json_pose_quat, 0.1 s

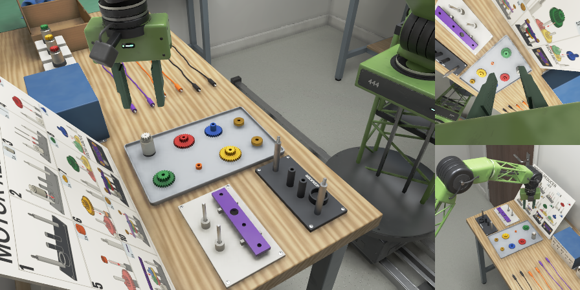R 915 -65 189, 0 0 -100, 82 -57 0, 44. Camera 1102 401 514, -44 -62 -66, -80 60 -4
{"arm": {"position": [0.915, -0.065, 0.189], "rotation": [0.002, -0.885, -0.465, -0.001], "gripper": 0.044}}

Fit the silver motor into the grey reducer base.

{"arm": {"position": [0.906, -0.092, 0.174], "rotation": [0.002, -0.849, -0.529, -0.001]}}
